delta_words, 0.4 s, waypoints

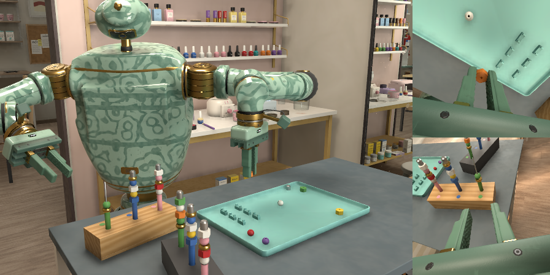R -320 267 810, 73 50 -46, -53 -1 -85, 30. L 106 315 954, 0 100 1, -58 1 -82, 16. Base. Camera 410, 0 23 97, 100 1 0

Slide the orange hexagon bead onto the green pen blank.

R right 0 tipaway 0 L left 113 up 53 near 80 ccw 18 close 16 B500500500
